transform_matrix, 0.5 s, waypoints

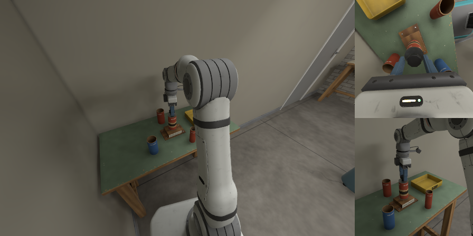R 592 33 187, 0 0 -100, -100 7 0, 50. Base. Camera 7 131 624, 75 -17 -64, -22 -98 0
matrix: -0.071 -0.997 0.005 0.592 -0.997 0.071 -0.001 0.033 0.001 -0.005 -1.000 0.187; gripper: 0.050
base: 0.000 0.000 0.000

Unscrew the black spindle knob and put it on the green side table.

matrix: -0.131 -0.991 0.004 0.592 -0.991 0.131 -0.001 0.033 0.001 -0.004 -1.000 0.179; gripper: 0.010
